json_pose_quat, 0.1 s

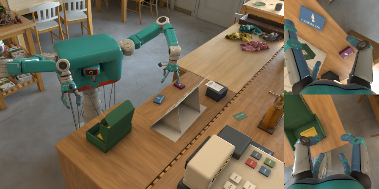R 428 -231 1054, 50 -1 -87, -62 -70 -35, 63, tips 0 -38 123, 38 0 123, 0 38 123, -38 0 123. L 307 496 941, 0 0 -100, -95 -32 0, 96, tips 0 55 124, 96 0 108, 0 -54 123, -94 0 110. Base. Camera 1486 -434 1973, -67 40 -63, 47 88 5
{"right": {"position": [0.428, -0.231, 1.054], "rotation": [0.096, -0.890, 0.376, -0.239], "gripper": 0.063, "thumb": [0.000, -0.038, 0.123], "index": [0.038, 0.000, 0.123], "middle": [0.000, 0.038, 0.123], "ring": [-0.038, 0.000, 0.123]}, "left": {"position": [0.307, 0.496, 0.941], "rotation": [0.001, -0.811, 0.585, -0.001], "gripper": 0.096, "thumb": [0.000, 0.055, 0.124], "index": [0.096, 0.000, 0.108], "middle": [0.000, -0.054, 0.123], "ring": [-0.094, 0.000, 0.110]}, "base": [0.000, 0.000, 0.000]}

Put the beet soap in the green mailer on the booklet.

{"right": {"index": [0.039, 0.000, 0.123]}, "left": {"position": [0.288, 0.561, 0.924], "rotation": [0.004, -0.806, 0.592, 0.001], "thumb": [0.000, 0.055, 0.123], "index": [0.096, 0.000, 0.109], "ring": [-0.097, 0.000, 0.108]}}
